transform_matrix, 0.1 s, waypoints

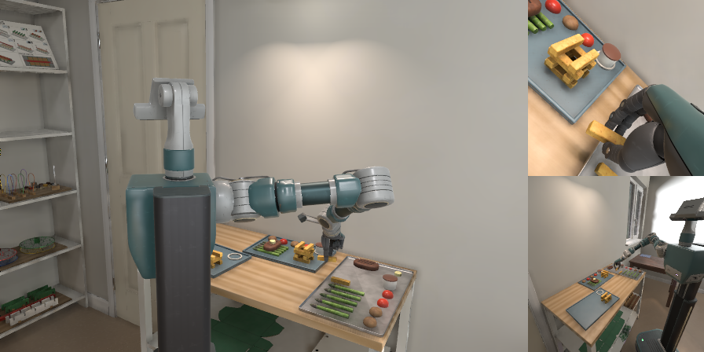R 334 -547 86, 2 1 -100, 84 -54 1, 12, tips 15 33 125, 23 60 126, 6 60 126, -10 41 58, -22 41 53. Base. Camera -922 28 691, 95 -24 -22, -24 -97 3
matrix: 0.544 0.839 0.023 0.334 0.839 -0.544 0.013 -0.547 0.024 0.012 -1.000 0.086; gripper: 0.012; thumb: 0.015 0.033 0.125; index: 0.023 0.060 0.126; middle: 0.006 0.060 0.126; ring: -0.010 0.041 0.058; little: -0.022 0.041 0.053
base: 0.000 0.000 0.000

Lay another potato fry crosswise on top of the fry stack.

matrix: 0.390 0.921 0.021 0.359 0.921 -0.390 0.019 -0.492 0.026 0.012 -1.000 0.086; gripper: 0.000; thumb: 0.015 0.042 0.122; index: 0.023 0.055 0.125; middle: 0.007 0.056 0.124; little: -0.021 0.041 0.053
base: 0.000 0.000 -0.001
